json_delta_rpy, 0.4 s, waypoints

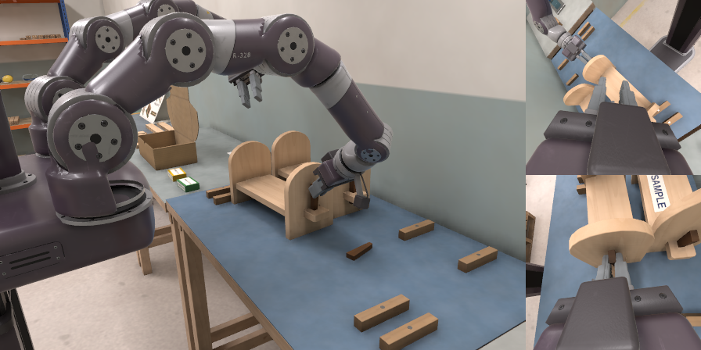R 546 -70 122, -1 74 -67, 100 2 1, 11. L 515 162 317, -28 -68 -68, -56 69 -46, 27. Base. Camera -19 -761 476, 49 81 -33, 85 -53 -5

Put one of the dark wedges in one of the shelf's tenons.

{"right": {"position": {"x": 0.8, "y": -0.2, "z": -15.5}, "rotation": {"roll": -0.4, "pitch": -0.5, "yaw": -0.1}, "grip": 0.00}, "left": {"position": {"x": 0.6, "y": -0.3, "z": -0.1}, "rotation": {"roll": 0.3, "pitch": -0.6, "yaw": 0.4}}, "base": {"forward": 0.0, "left": 0.2, "turn_left": 0.0}}
